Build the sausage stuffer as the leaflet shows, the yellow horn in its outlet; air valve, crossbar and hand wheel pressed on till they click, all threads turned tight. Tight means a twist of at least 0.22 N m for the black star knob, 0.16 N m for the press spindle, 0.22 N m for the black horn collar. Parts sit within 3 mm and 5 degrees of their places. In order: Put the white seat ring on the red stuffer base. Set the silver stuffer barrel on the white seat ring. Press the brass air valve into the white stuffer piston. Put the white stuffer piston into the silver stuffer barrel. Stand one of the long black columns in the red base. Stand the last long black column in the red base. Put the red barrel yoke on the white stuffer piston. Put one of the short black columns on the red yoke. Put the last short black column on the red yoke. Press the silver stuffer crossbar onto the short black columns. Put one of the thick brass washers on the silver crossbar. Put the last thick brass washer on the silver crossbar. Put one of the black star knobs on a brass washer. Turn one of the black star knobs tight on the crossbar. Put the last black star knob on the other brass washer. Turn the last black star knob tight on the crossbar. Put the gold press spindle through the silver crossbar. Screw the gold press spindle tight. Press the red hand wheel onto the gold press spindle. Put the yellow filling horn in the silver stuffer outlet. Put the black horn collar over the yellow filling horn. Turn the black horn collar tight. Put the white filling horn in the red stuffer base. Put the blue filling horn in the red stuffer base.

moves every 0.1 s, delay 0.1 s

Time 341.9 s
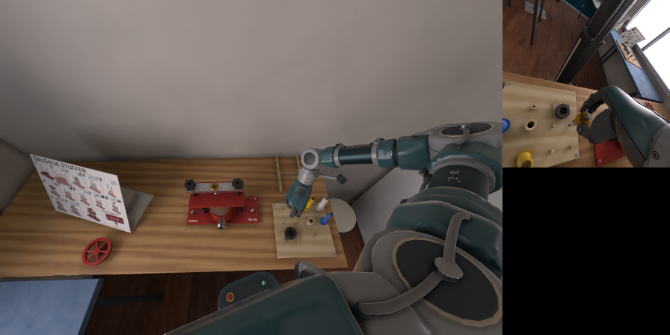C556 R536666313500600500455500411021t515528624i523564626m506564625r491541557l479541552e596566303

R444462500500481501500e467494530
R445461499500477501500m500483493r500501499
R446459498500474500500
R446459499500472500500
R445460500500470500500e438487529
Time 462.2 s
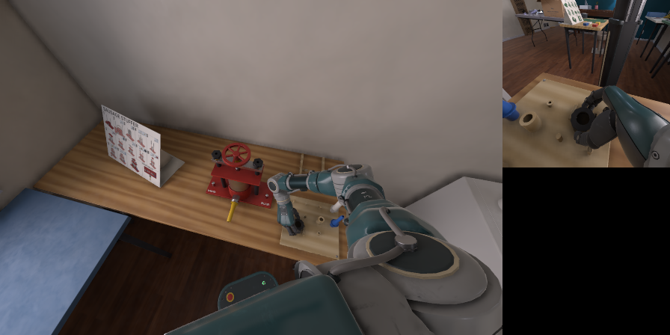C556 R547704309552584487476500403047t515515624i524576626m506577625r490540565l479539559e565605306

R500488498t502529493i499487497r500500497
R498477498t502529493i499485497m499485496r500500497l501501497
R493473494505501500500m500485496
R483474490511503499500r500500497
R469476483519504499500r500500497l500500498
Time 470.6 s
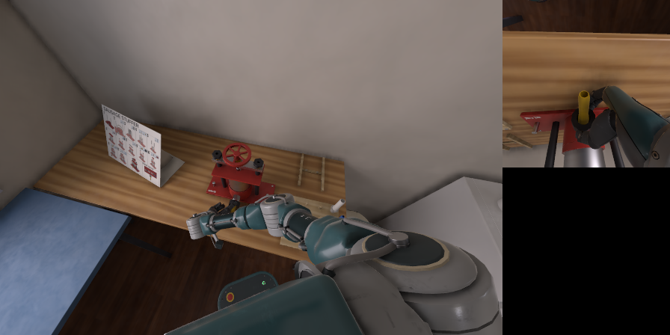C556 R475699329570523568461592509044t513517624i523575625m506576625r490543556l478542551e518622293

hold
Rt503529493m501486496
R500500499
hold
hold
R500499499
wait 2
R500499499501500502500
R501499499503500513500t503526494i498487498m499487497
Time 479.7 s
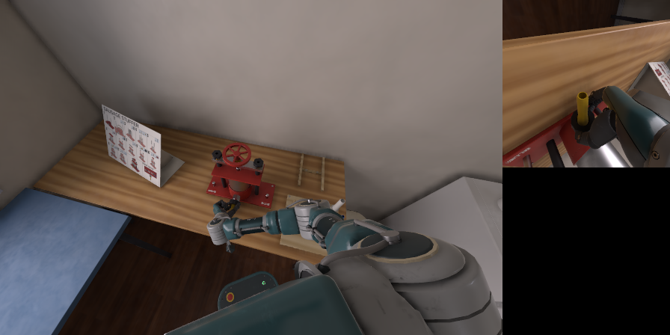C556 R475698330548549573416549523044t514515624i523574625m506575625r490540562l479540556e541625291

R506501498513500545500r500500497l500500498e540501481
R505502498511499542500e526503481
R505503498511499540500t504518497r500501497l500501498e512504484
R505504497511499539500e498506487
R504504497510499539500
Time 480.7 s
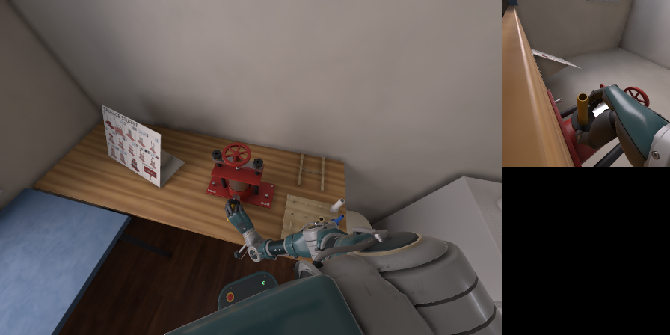C556 R476699330481537591440422519046t513515624i524575625m506577625r490541557l478541552e546631276

Rt501498500i500502500m500501500
Rt501498500i500502500m500502500
Rt501496500i500504500m500503500
R499500498t501497500i500505500m500505500r500500503l501499502
R499500499500501496500t501498500m501503500r500499504l501498503
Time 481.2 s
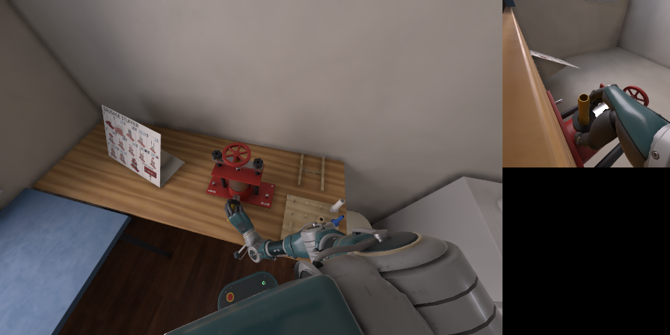C556 R476699330481537591440422519052t513512624i524578625m506580625r491540558l478540552e546631276

R499499500497501484500l501499505
R499499500493501473500i500501500r499501504
R498498500491500466500t501500500r499501504
R497498500490500462500l500500502e522488514
R496498500490500461500r500500502l500500502
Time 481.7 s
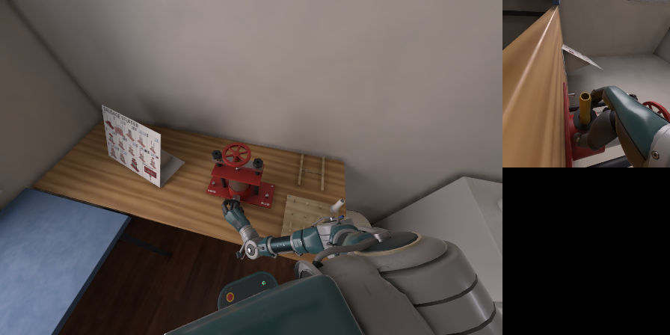C556 R476699330500551586414456526056t515511624i524582625m506582625r490540564l479539558e556628278

R495499500490499462500e498494514
R495499500490499462500r500500501e487496516
R496499501489500458500e473498519
R496501500487500453500e459499519
R495502499486500450500e444499516
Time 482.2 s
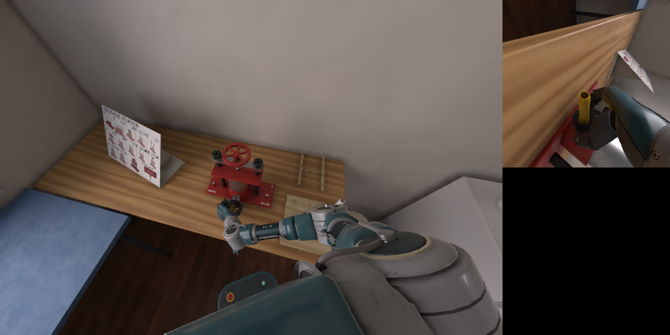C556 R475699330539553576408531525056t515511624i524582625m506582625r490540566l479539559e553625287

R495502499487500449500t500502500i500498500m500499500e433499510
R497501499488500455500t500506500i500495500m500495500e435497502
R499500499490501464500
R500500499495501479500t500500501i500495500m500496500
R500500499499501492500t500498500i500495500m500496500
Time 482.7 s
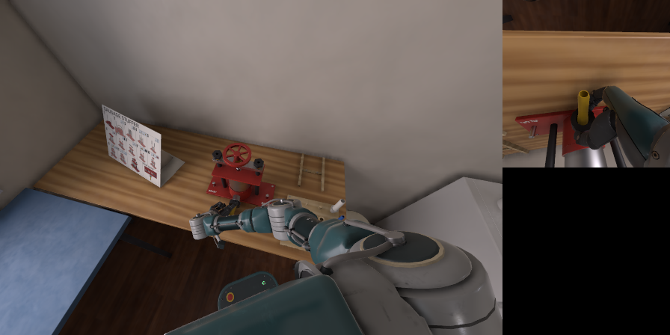C556 R475700329569525568458590510049t515514624i524578625m506578625r490540566l479539559e522624290

Ri500499500m500496500
Rt500501500m500500501
R502499500502500510500t500509499i500496499m500498499r500500499l500500499
R502498499506500523500t501515499i499493499m500494499r500500497l501500497
R504498499510500536500t501518498i499491499m500492498
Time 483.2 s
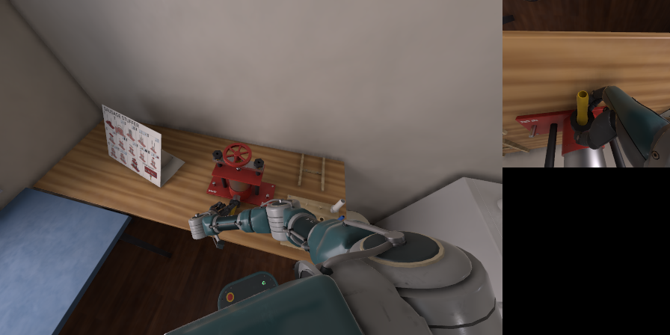C556 R475699330566531569447584513046t514515624i524576625m506576625r490540565l478539558e527624291

R505498498512500546500r500500497
R506499498513500549500t503519497i499491499m500492498r500500497l501500498
R506500498513500549500l501500498
R505501498512499546500t504518497r500500497l500500498e542501482
R505502498511499541500r500501497l500500498e528501484
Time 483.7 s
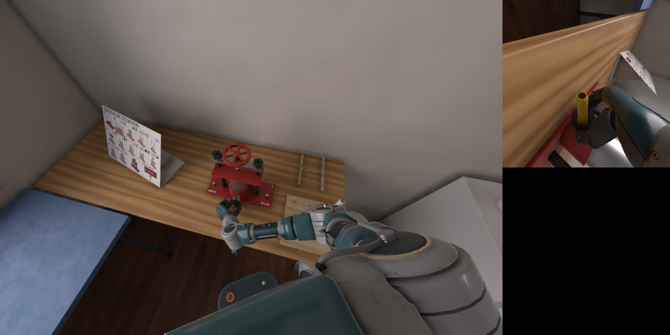C556 R475698330532555577405517527044t513516624i523575625m507576625r490540561l479539555e552625287

R505503498510499538500e514503485
R504504498510499538500t505517497m499492498r500501497l500501498e502505488
R504505498510499538500e489508490
R503504498510499537500e477511490
R502504498509499534500i499490498m500491498r500501499l500501499
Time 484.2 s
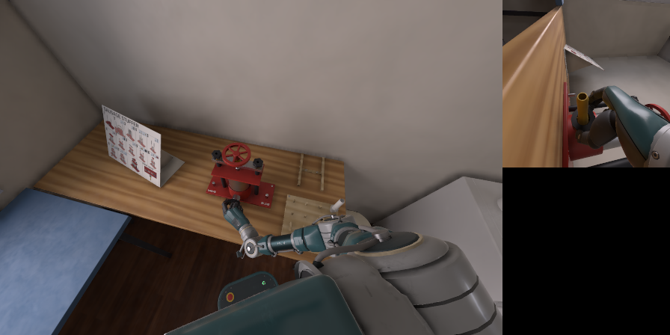C556 R476698330495548588419447524044t513517624i523576626m506576625r490541557l478540552e557627280

R500503498507499527500t503510499i500493499m500494499
R499502497504499514500t500502500i500499500m500499500r500500501l500500501
Rt500499500i500501500m500501500r500499501l500499501
Rt500499500i500502500m500502500
Rt501498500i500502500m500502500
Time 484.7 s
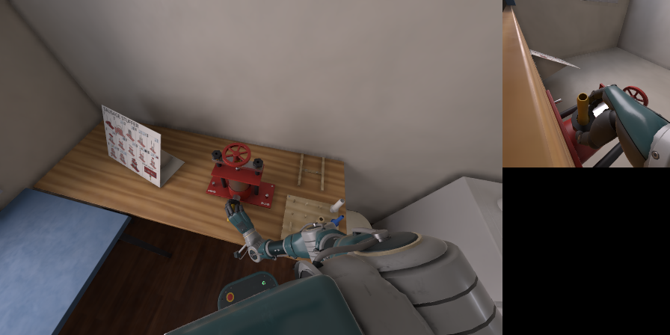C556 R476699330481536591440422518048t513515624i523577626m505578625r490541558l478540553e546631276

Rt501498500i500502500m500502500
R499500499t501496500i500505500m500504500r500500502l501500502
R500500499500500499500t501497500i500504500l501499503
R499500500497500490500t501498500m501502500r500501504l501499505
R499499501494501477500r500500504
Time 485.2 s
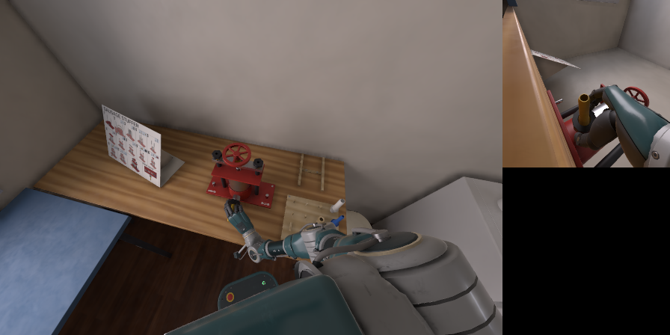C556 R476699330483539590435427520056t514511624i523582626m506582625r490541560l479539556e549631276

R498498501492501468500t501500500l500500503
R497498499491500465500l500500502e527489511
R496498499490499463500r500500502e515490513
R496498501490499462500e504493513
R495499501491500462500r500500502l500500501e492496513
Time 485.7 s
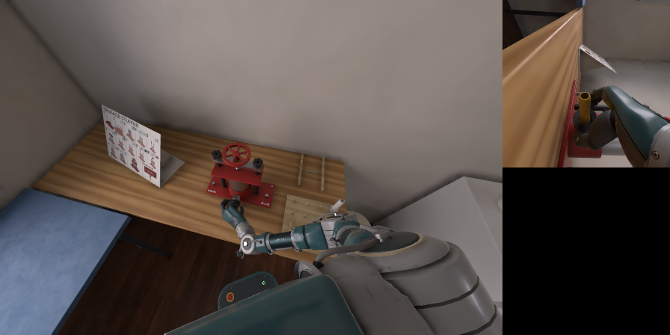C556 R476699330511555583406478527056t515511624i523582626m506582625r490541564l479539559e559626281

R495500500490500460500e480498516
R495500500488500456500r500499501e466499519
R496501500487500452500e452499518
R496502500486500450500e439499513
R497502499487500452500t500505500i500496500m500495500e434498506
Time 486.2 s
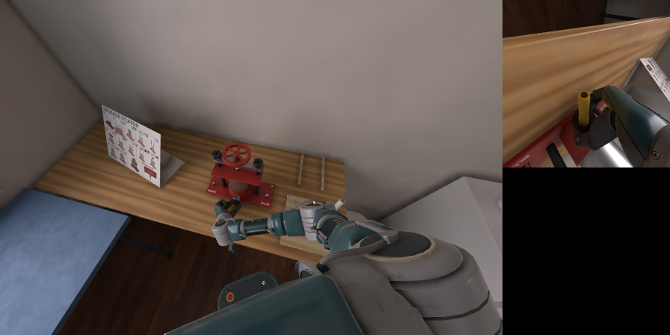C556 R475699330552546573420557521056t515511624i523582626m506582625r490540566l478539560e545625289

R498501498489501459500
R499500499492501470500t500505500i500495500m500495500
R499499499496500485500t500499500i500495500m500495500
Ri500494500m500495500
R502500500i500494500m500499500
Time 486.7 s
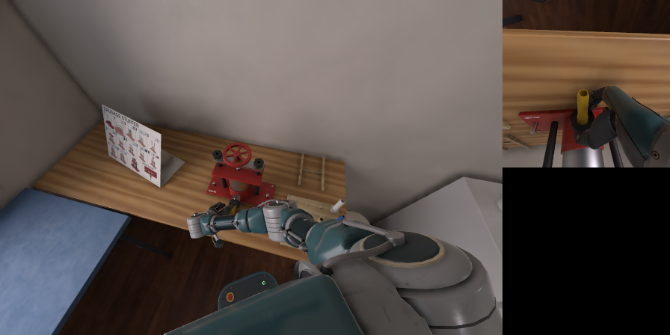C556 R475699330569523568461592508048t515514624i523577626m506577626r490540566l478539560e519624290

R502500500502501505500t500506500i500497499m500497499
R502499499505501516500t501514499i500495499m500494498r500500498l501501498
R503498499508500529500t501519497i499492498m500491497r500500497
R504498499511500541500l501500497
R505498498513500548500t502519497i499491498m499491498r500500497l501500497
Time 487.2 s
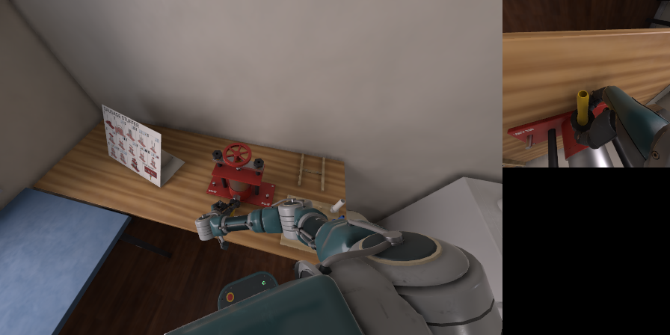C556 R475699330558541571429568519044t514515624i524574625m506575625r490540563l479540558e537625291

R506499498513500550500r500500497
R506501498513500548500l500500498e549500483
R505502497512499543500m500491498r500500497l500500498
R505503497511499539500
R504503497510499538500r500500497l500501498
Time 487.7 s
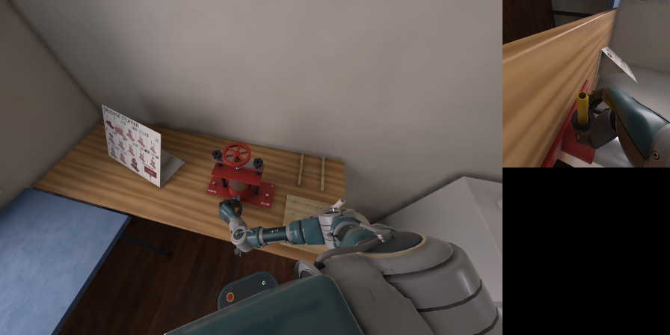C556 R475698330519556581404494527044t514516624i524574625m506575625r491540560l479540554e557625284

R504504497510499537500e495505491
R503504497510499537500
R502504497509499536500t504517498r499501499l500501498
R501504497508499532500t504515498i499492499m500491498
R500503497505499521500t501506499i500497499m500496499r500501500l500500499
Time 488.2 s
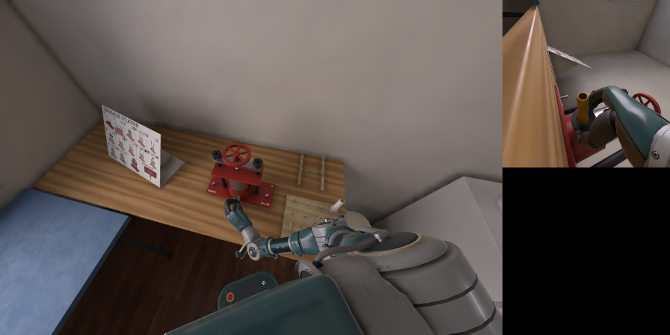C556 R476698330486542590431431521044t514516624i524575625m506576625r490540557l479541552e553629278

Rt500499500i500501500m500501500r501499501l500499501
R498501498501500502500t500499500
Rt500498500i500502500m500502500
Rt501498500i500502500m500502500
Rt501496500i500505500m500505500
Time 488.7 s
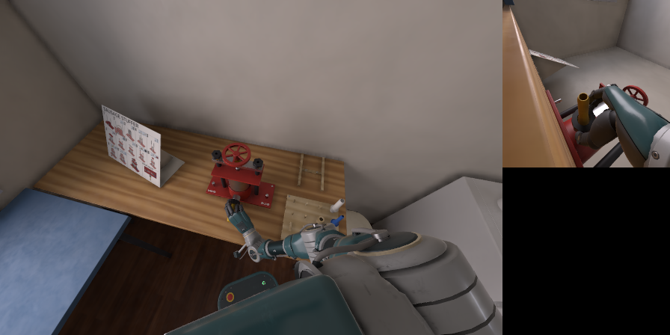C556 R476699330481536591441422519049t513514624i524577625m505578625r491540558l478540552e546632275

Ri500505500r499500503l500500503
R500500499499500496500t501498500m501503500l500499503
R499500499496500484500t501500500
R499499500493501473500r500501504l500500502
R498498501491501466500l501500502
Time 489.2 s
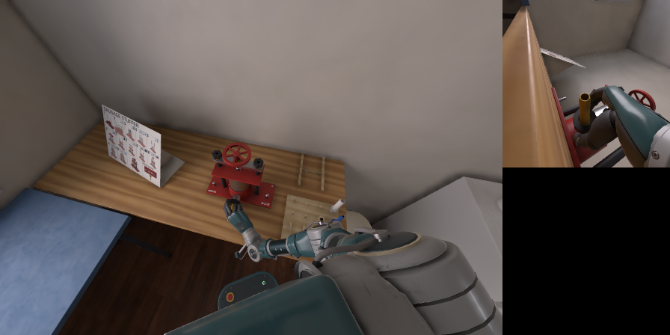C556 R476699330487543590429433522056t514511624i524582625m506582625r490539561l478539555e550630276

R496498501490500462500r500501503e522488515
R495498500490499461500r500500502l500500502e509489520
R496499500490499462500r500500502l500500502e498492517
R496500500490500461500e487496515
R496500500489500458500e473498518
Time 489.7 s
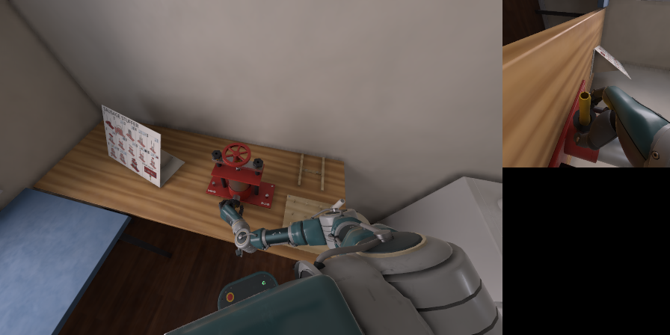C556 R475699330522556580404498527056t515511624i524582625m506582625r490540565l478539558e558625283

R495501499488500453500e459499519
R495501500487500450500l500500501e445499516
R496501500486500449500t500502500i500498500m500498500e434498510
R497501499488501456500t500505500i500495500m500495500
R498501499491501465500m500495500
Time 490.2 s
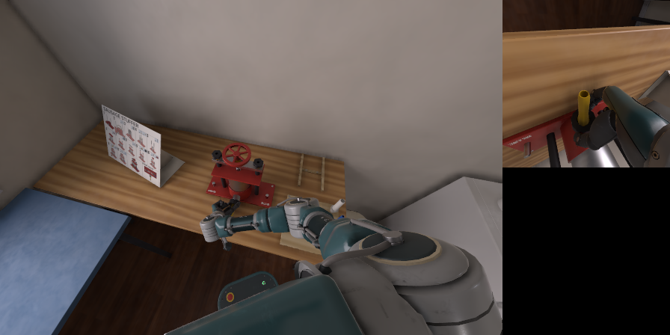C556 R475699330562535570439577515055t515512624i524581625m506581625r490540566l478539560e534625291

R500500499494501478500t501500500i500495500m500495500
Rt500499500i500495500m500495500
Rt500499500i500500501m500495500
Rt500506500i500498500m500497499l501500499
R502499499503500510500t501513499i499495499m500495498r500500497l501500497
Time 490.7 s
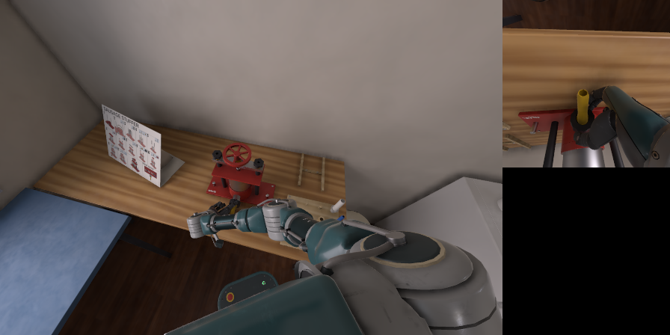C556 R475699330570523568461591509049t515513624i524577626m506576626r490540566l478539560e519624290

R502499499506500523500t501519497i499491498m500492497
R504498499510500536500
R505499498512500545500t502519497i499492499m500491498r500500497l500500498
R505499498513500549500l501500498
R505500498513500549500r500500497l501501498
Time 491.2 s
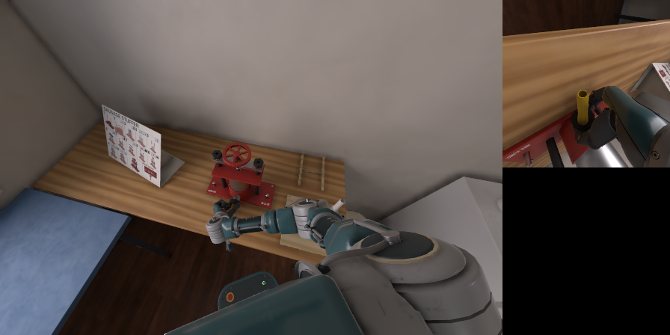C556 R475698330546550574413544524045t513515624i523575625m507575625r490540562l479539556e547625289

R505501498512499546500r500500497l500501498e542500482
R505502497511499541500e527501484
R504503497510499539500t505518497m499491498r500501497l500500498e514503485
R504504497510499539500e502506487
R504504497511499539500l500501498e488509489
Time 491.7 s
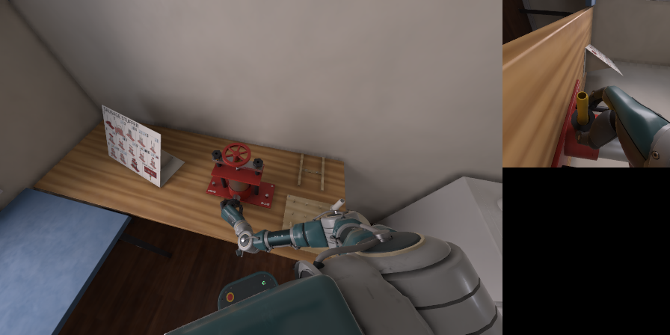C556 R476698331505553585410465527045t513516624i523576625m506576625r491541558l479540553e559626281

R502504497510499537500r499501498
R501504498509499534500
R500503497507499526500t503509499i500495499m500494498r500501500
R499502497503499513500t500501500i500499500m500499500r501500501l500499501
Rt500499500i500501500m500501500r501499501
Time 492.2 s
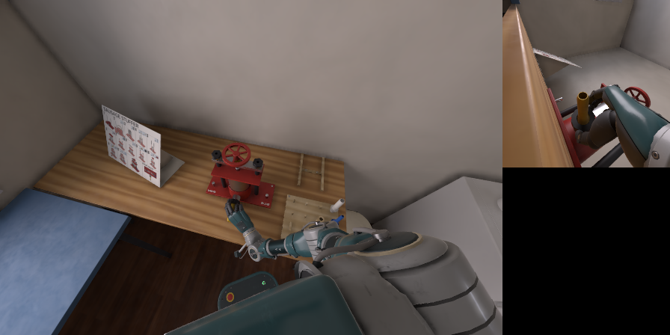C556 R477699330481537591439423519046t513515624i523577625m506577625r490542557l478541552e546631276

Rt500499500i500502500m500502500
Rt501498500i500502500m500502500
Rt501497500i500503500m500502500
Rt500496500i500503500m500503500
R499500499501500499500t500498500m500504500r500500502l501500501
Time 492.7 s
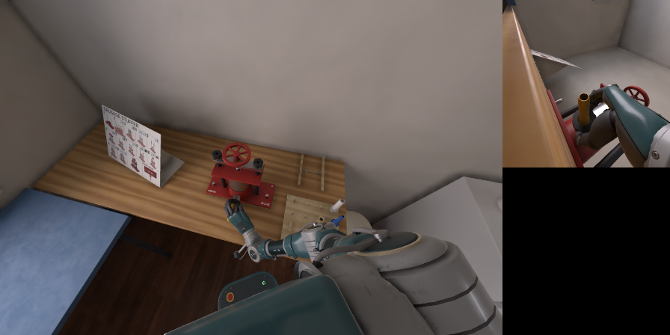C556 R476699330481537591440423519052t513513624i523580625m506579626r491541557l478540553e546631276

R499500500498500490500t501499500r499500504l500500502
R499499500494500477500m501501500r499499503l501498503
R499498501492501468500l500499505
R497498500491500465500r500501504e526489511
R495498499490500463500r500501504e515490514
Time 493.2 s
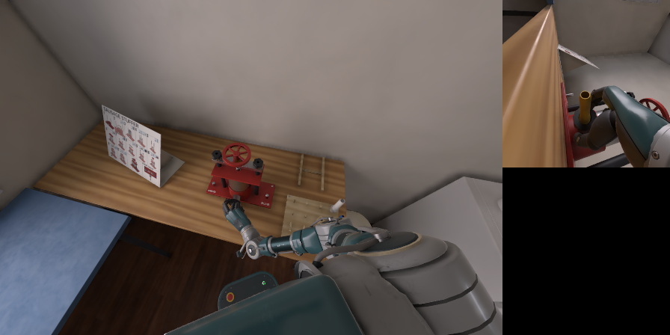C556 R476699330500551586414457526056t514511624i523582625m506582626r490540562l479539557e558627280

R495498500490500462500l500500502e504493513
R495499501490499462500r500500502e493496513
R496500500490499460500e481497516
R496500500489500456500e466498519
R496501500487500452500e451499518
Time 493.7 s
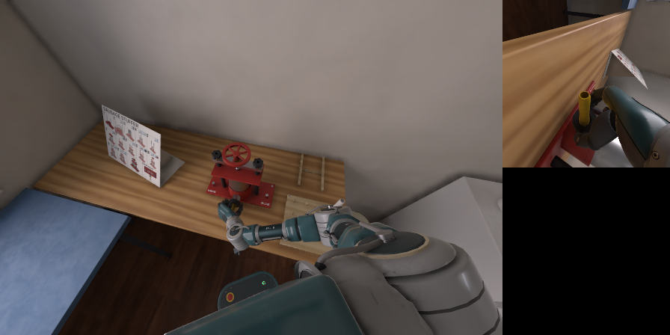C556 R475699330534554577406523526056t514511624i523582625m507582626r490541565l478539559e555625286

R496502500486500450500e439499513
R496502499487500452500t501505501i501496500m500495500e433498506
R497501499489501459500i501495500e438497500
R499499499493501470500t501501500m500494500
R500499499496501485500i500495500m500494500
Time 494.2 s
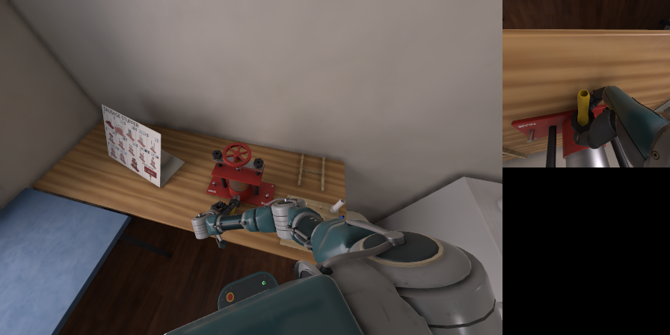C556 R475699330568527568454588511050t516513625i524578625m507578626r490541565l478539559e525624291

Ri500495500m500499500
Rt499500500i499500500m500498499
R502499499502500505500t500507500i499498500m500496499
R502499499505500516500t500514499i499494499m500493498r500500497l501500498
R503499499508500529500t501518497i499491498m500490497
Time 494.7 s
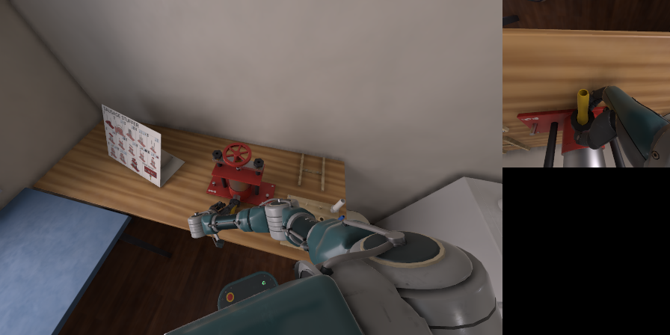C556 R475699330567528568452587512047t515514624i524576626m507577626r490541565l478539559e524624291

R504498499511500541500l501501497
R505498498513500548500t502519497i499492499m499490498r500500497l501501497
R506499498513500550500t503519497
R505501498513500548500r500500497l500500498
R505502498512500543500r500500497l500500498e533501481
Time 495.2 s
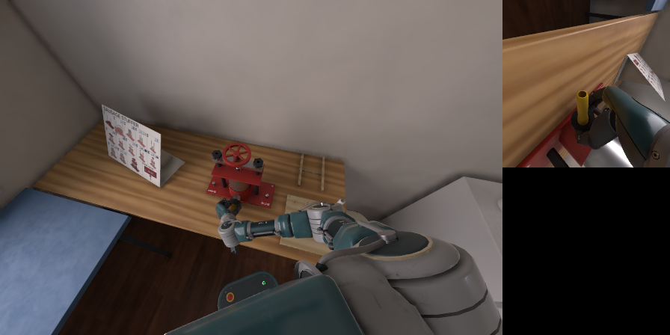C556 R475698331536554576407526526045t513515624i523574625m506576625r490541561l479540555e550625288

R505503498511499539500e520501484
R505503498510499538500t505518497r500501497l500501498e508503487
R504504497510499538500e495506489
R503504498510500537500e482510490
R502504497509500535500r499501499l500501499e471513490
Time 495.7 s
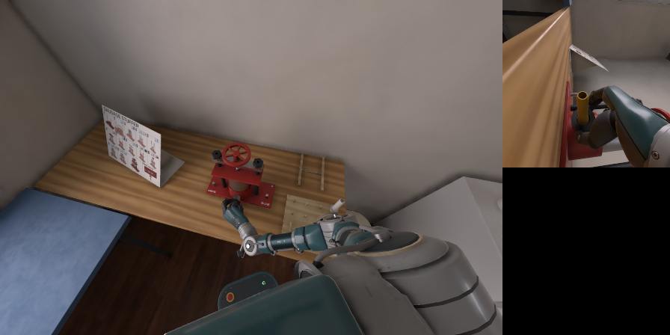C556 R476698331498550587415453525045t513516624i523575625m505576626r491541557l479541552e559627280

R501504497508499532500t505515499i499493499m500491498
R500503497505499521500t502506499i500497499m500496499
R499502497502500509500t500499500i500501500m500501500r501499500l500499501
hold
Rt500498500i500502500m500501500
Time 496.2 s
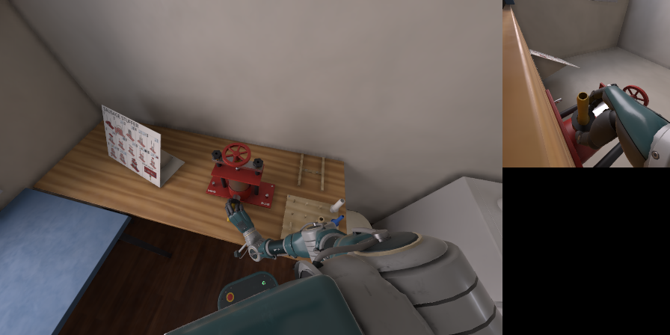C556 R476699330481536591440422519047t513515624i523576625m505578626r490542557l478541552e546631276

Rt501498500i500502500m500502500
R499500499t501496500i500505500m500504500r500500501
Rt501497500i500505500m501505499r499499504l501499503
R499500500499500495500t501499500m501503499l501499504
R499499500496500483500r499499506l500499503
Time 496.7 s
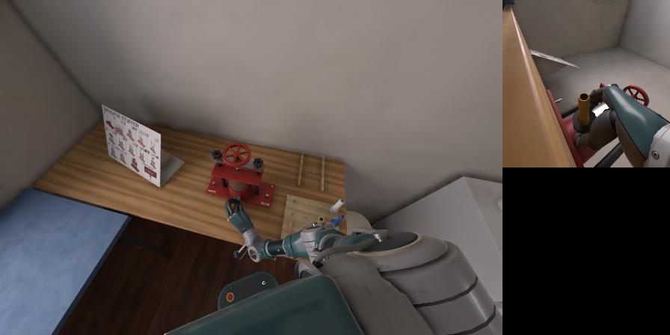C556 R476699330482538591438424519057t514511624i523582625m506583625r490540560l479540555e547631276

R499499500493501472500t501500500m500499500r500500505l500500502
R498498500491500466500l500500502
R496498500491500464500r500500502e521489511
R496498500491500463500r500500502l500500502e509492512
R495499500490499462500e499495512
